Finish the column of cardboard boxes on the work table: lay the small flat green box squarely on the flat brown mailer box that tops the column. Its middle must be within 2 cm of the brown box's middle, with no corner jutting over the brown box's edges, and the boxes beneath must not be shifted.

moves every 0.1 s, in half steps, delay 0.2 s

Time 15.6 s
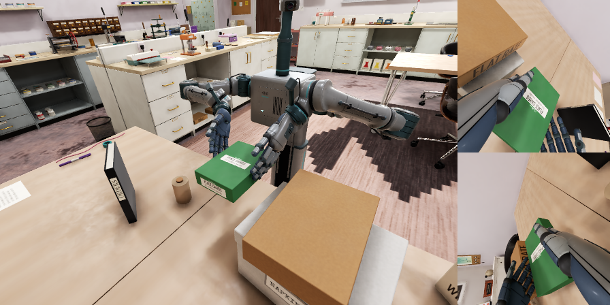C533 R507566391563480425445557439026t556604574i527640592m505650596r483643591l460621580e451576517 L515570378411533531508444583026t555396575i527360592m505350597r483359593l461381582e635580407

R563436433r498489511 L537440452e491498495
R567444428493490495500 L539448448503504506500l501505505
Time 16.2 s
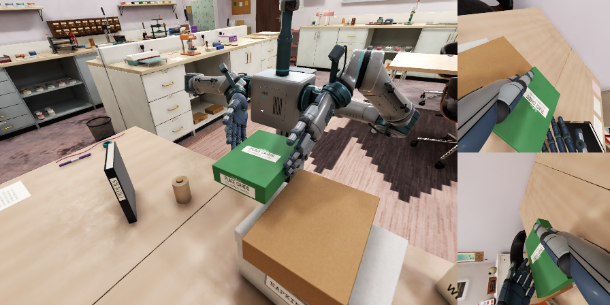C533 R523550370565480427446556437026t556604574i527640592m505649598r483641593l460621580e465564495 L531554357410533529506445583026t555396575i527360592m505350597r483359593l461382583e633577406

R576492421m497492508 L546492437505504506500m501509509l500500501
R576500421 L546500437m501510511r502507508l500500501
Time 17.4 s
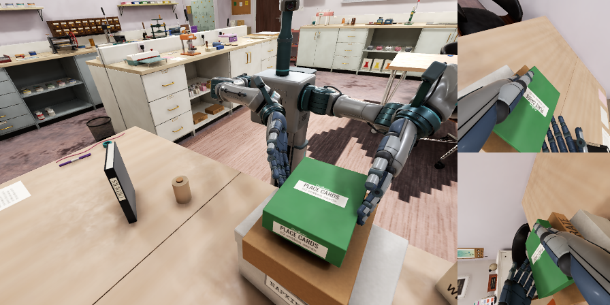C533 R543554344566480427447557437025t556604574i527640592m504648598r482641593l460621580e494565473 L552558331410533528505444583027t555396575i527360592m505349596r483358592l460380581e631576405

R520502498m499496505r498492509 L487502511m500511511l500500499
R522508498 L489508509505508506500m500512512
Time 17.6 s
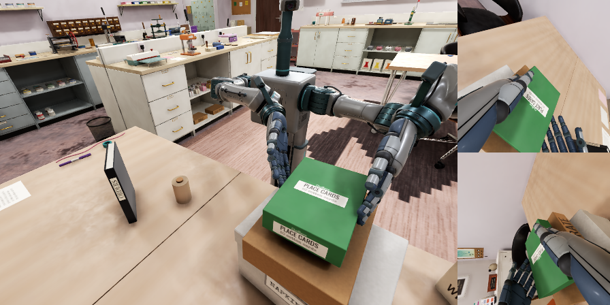C533 R543554344566480427447557437026t556604574i527640592m504649598r482641593l460621580e494565473 L552558331410533528505444583027t555396575i527360592m504349595r482358592l460380581e631576405

R522514498495494494500m499494506r499491509 L489512509505510508500
R522516498r499492509 L491514509
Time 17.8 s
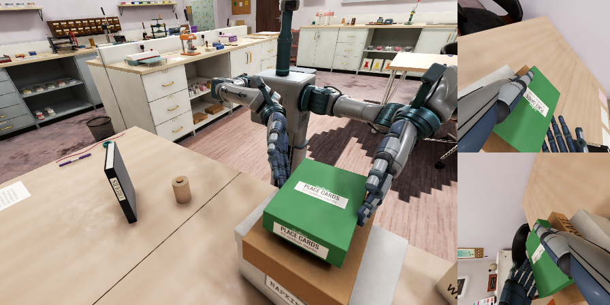C533 R543555344566480427447557437026t556604574i527640592m504650597r482642592l460621580e494566473 L552560331410533528506444583026t555396575i527360592m504349596r482358592l460379581e631576405

R522514498 L489514511
R520510500496492496500m499495505r499491510 L487510513m500513513
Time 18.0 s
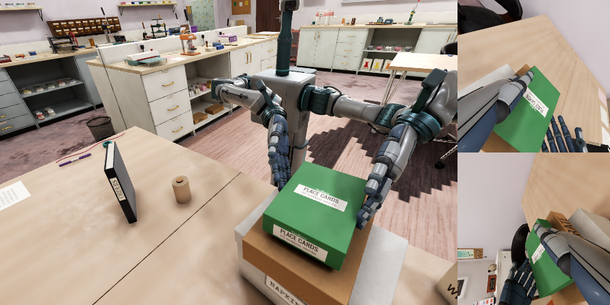C533 R544557343565480427447557437026t556604574i527640592m504649598r482642592l460621580e494567473 L552561331410532529507444583026t555396575i527360592m504350596r482358592l460379581e632577406

R518508500r499492509 L487506511
R516506500 L487504511m501513513
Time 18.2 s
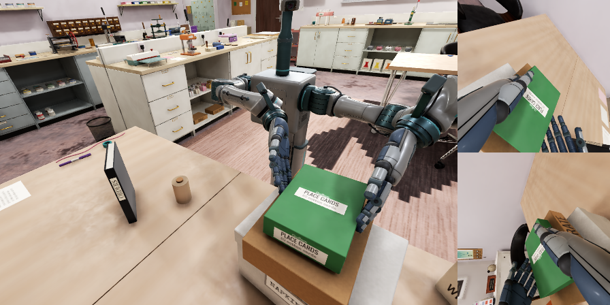C533 R544558343565481427447557437026t556604574i527640592m504650597r482643591l460621580e494567473 L552563331410532529507444583026t555396575i527360592m504350596r482358592l460379581e632577406

R508504503r498491509 L490502505m501513513r502508508
R501502506 L496502498505508506500m500513513
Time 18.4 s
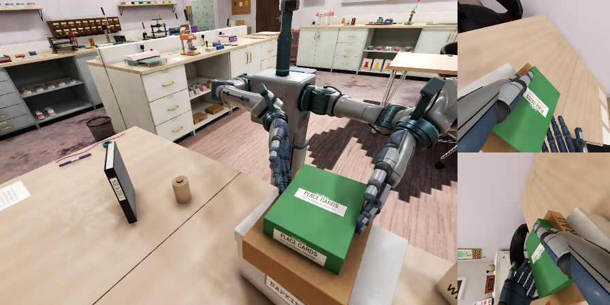C533 R544559344565481427446556437026t556604574i527640592m505649597r483642592l460621580e494567473 L553564331410532529507444583026t555396575i527360592m504350596r482358593l460379581e633578406

R493502509m498495506 L499502492m500513512
R489502511495494494500m498497503r498492507e475520509 L503500490m499510510r501504504
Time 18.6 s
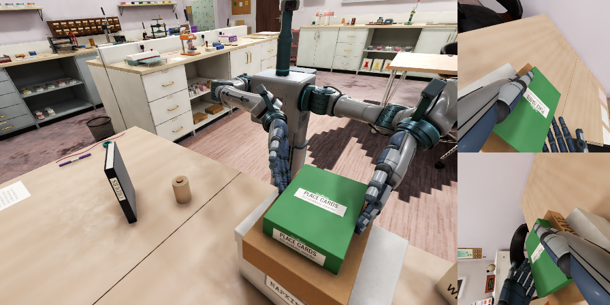C533 R544559344566481427446556437025t556604574i527640592m505648598r483641594l460621580e493568473 L553564330410532530507444583025t555396575i527360592m505352598r483360595l460379581e633578406

R487500513 L509500487m499507507
R485500514m499499501r499497503 L513500487r500499499
